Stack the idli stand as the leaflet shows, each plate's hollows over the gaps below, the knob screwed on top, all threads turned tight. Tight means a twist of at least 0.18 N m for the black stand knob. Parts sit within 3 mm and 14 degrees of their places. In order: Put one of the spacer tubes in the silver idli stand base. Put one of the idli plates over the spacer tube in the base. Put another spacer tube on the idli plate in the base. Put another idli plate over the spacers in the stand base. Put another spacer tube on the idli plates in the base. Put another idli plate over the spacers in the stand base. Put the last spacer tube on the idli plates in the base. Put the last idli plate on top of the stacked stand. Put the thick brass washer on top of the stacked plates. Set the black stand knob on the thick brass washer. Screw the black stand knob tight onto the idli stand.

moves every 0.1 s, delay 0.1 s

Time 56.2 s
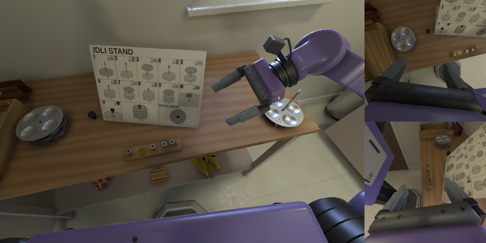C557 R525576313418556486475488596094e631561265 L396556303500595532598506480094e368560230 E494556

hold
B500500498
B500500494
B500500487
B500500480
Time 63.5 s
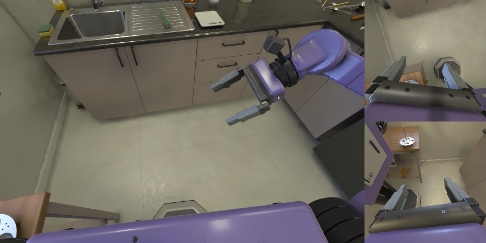C557 R525576313418556486475488596094e632561263 L396556303500595532598506480094e368560233 E494556

R499500500 B500500564
B500500568
B500500572
L500500499 B500500575
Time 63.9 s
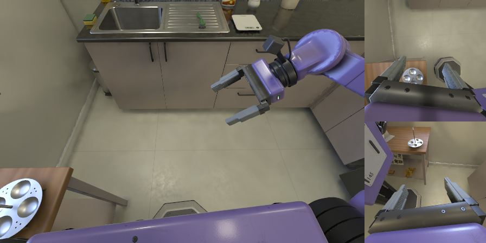C557 R525576313418556486475488596094e632561262 L396556303500595532598506480094e368560234 E494556

B500500578
B500500580
B500500583
B500500584
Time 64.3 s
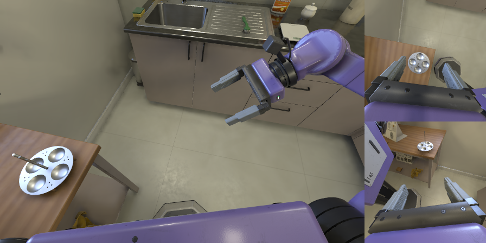C557 R525576313418556486475488596094e632561261 L396556303500595532598506480094e368561234 E494556

B500500585
B500500585
L500499499 B500500585
B500500583
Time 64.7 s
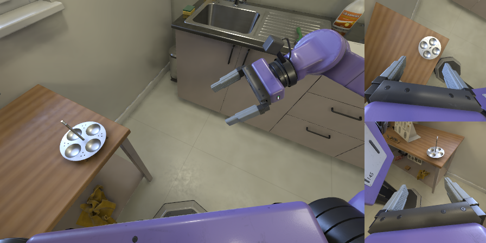C557 R525576313418556486475488596094e632561261 L396556303501595532598506480094e368561234 E494556

B500500581
L500500500 B500500579
B500500577
B500500574
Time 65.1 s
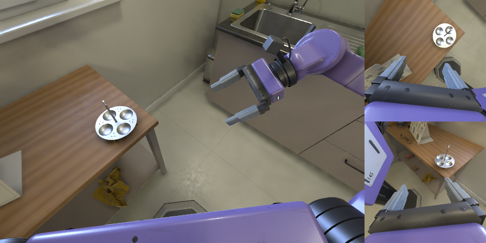C557 R525576313418556486475488596094e632561261 L396556303501595532598506480094e368561234 E494556

B500500570
B500500565
B500500560
B500500555
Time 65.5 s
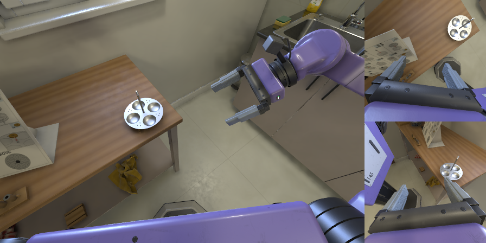C557 R525576313418556486475488596094e632561262 L396556303501595532598506480094e368561233 E494556

L501500500 B500500550
B500500544
B500500537
L501500501 B500500531
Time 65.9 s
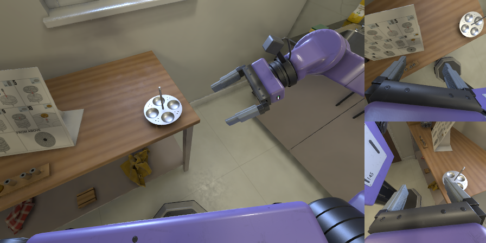C557 R525576313418556486475488596094e632561263 L396556303501595532598506480094e368561232 E494556

R501500500 B500500524
B500500518
R501500500 L501499501 B500500510
hold
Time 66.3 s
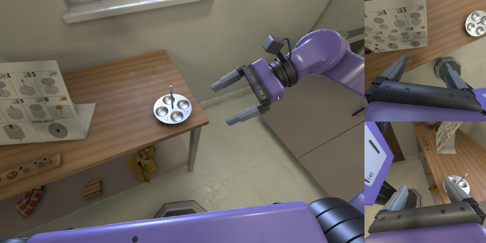C557 R525576313418556486475488596094e631561265 L396556303501595532598506480094e368560231 E494556

hold
hold
L500500500
hold
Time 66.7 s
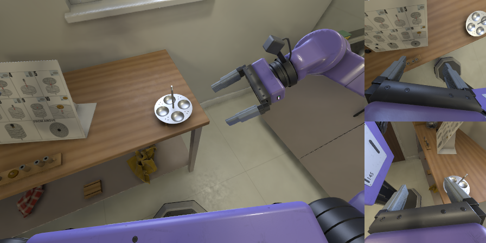C557 R525576313418556486475488596094e631561265 L396556303500595532598506480094e368560230 E494556

hold
E503499
E522490
E552476
E584462
E603453
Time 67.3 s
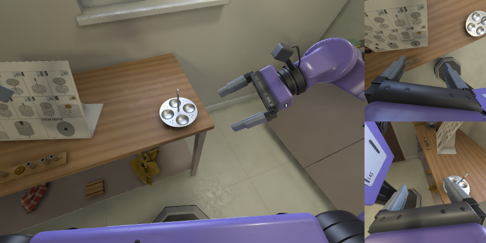C555 R532577310418556492483488598094e633562254 L402556311503595532596506472094e368561240 E498554

E603453
E581463
hold
hold
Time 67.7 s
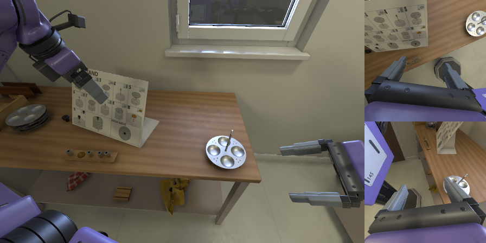C544 R561581289422556526524488596094e631565196 L443560342516595528576506436094e384565291 E523543

hold
hold
hold
hold
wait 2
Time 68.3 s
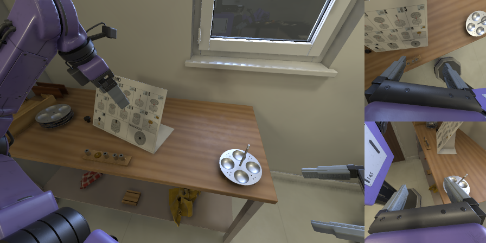C542 R566581284424556532531488594094e629566186 L452561345518595527571506430094e389566300 E527541

L502501498498499499500
L505504495496498496500
L510507490491497493500
L515510484486496489500
L520511479481494485500
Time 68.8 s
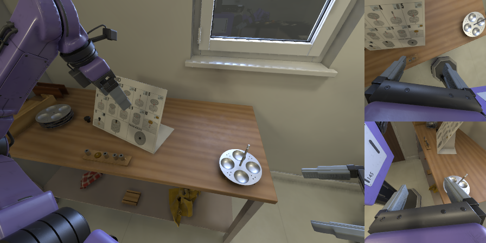C542 R566581284424556532531488594094e629566186 L454563344522595522573499431094e389566299 E527541

L525510473475491481500
L529507468469488478500
L532502464463486476500
L534494462458483475500
